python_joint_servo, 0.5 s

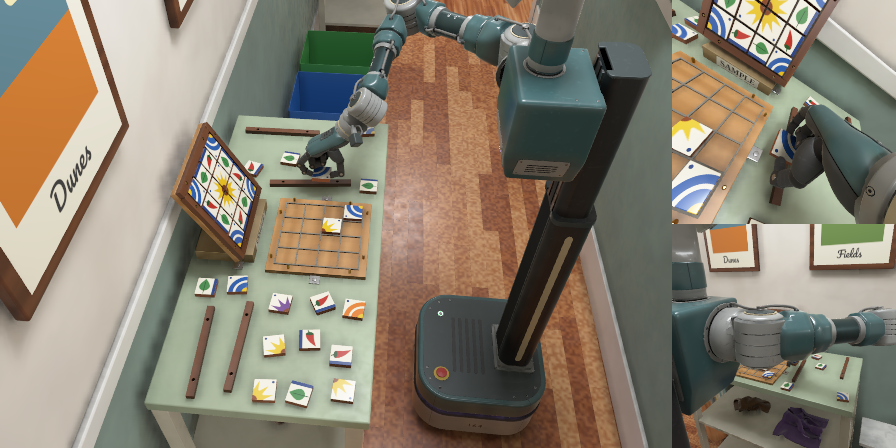R joints 84 43 -105 120 38 -66 95, 503 -39 53, 0 14 -99, 100 1 0, 24, tips 16 20 107, 16 74 107, 7 45 62, -10 42 56, -22 42 51. Torso joints 707. Base. Camera 349 1054 1105, 7 -66 -74, -99 -10 0
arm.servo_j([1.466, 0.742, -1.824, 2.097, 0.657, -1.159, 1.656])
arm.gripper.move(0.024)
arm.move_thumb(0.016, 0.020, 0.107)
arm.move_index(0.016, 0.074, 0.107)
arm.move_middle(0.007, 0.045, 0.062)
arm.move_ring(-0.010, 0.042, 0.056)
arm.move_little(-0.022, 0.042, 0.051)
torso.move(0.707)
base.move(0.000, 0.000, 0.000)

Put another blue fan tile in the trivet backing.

arm.servo_j([1.435, 0.464, -1.788, 1.806, 0.709, -1.145, 1.637])
arm.gripper.move(0.009)
arm.move_thumb(0.017, 0.030, 0.104)
arm.move_index(0.018, 0.064, 0.105)
arm.move_middle(0.007, 0.045, 0.063)
arm.move_little(-0.021, 0.042, 0.051)
